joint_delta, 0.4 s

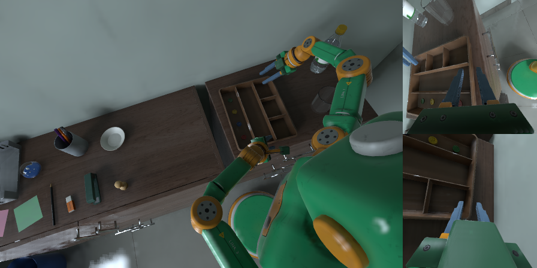R joints 46 95 -81 55 151 -52 -112, 316 -519 43, 53 14 -83, 64 -71 30, 31. L joints 82 -19 -110 86 -95 31 -40, 185 -246 45, -21 -62 -75, -61 69 -40, 31. Torso joints 777. Camera 232 66 784, 26 -29 -92, -88 -46 -10

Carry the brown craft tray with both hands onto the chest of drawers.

R510592555556454436546500 L578538578609495558582500 T501
